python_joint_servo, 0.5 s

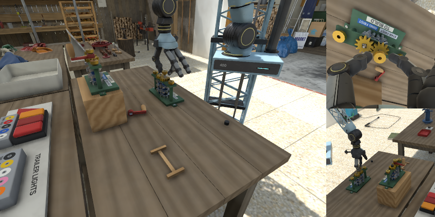R joints 49 12 6 128 -2 40 -111, 405 -326 164, 0 0 -100, 35 93 0, 37, tips 0 -32 175, 30 122 159, 0 29 177, -30 121 160. Torso joints 450. Base. Camera 1179 -36 436, -79 -31 -52, -36 93 -2
arm.servo_j([0.854, 0.216, 0.104, 2.237, -0.032, 0.691, -1.935])
arm.gripper.move(0.037)
arm.move_thumb(0.000, -0.032, 0.175)
arm.move_index(0.030, 0.122, 0.159)
arm.move_middle(0.000, 0.029, 0.177)
arm.move_ring(-0.030, 0.121, 0.160)
torso.move(0.450)
base.move(0.000, 0.000, 0.000)

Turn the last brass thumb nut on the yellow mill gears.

arm.servo_j([0.969, 0.220, 0.233, 2.236, -0.079, 0.696, -2.704])
arm.move_thumb(0.000, -0.031, 0.175)
arm.move_index(0.030, 0.124, 0.157)
arm.move_middle(0.000, 0.029, 0.178)
arm.move_ring(-0.030, 0.125, 0.157)
